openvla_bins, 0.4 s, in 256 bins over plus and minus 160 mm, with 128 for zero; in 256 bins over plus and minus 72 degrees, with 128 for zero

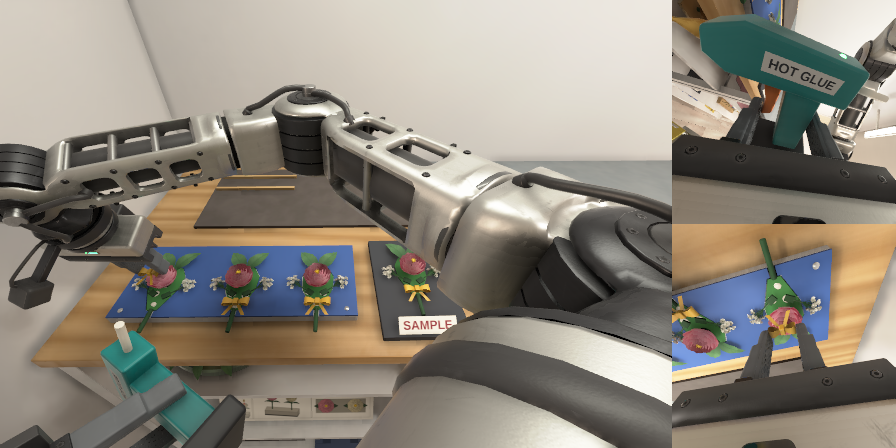R -300 67 446, 0 50 87, -100 -1 0, 30. L -153 175 263, 69 -32 66, 12 -84 -54, 53. Base. Head -46 40. Camera 1278, 0 -77 -64

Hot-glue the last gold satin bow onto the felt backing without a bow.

126 139 115 129 127 128 65 128 129 127 128 128 128 122 128 128 128 128 128
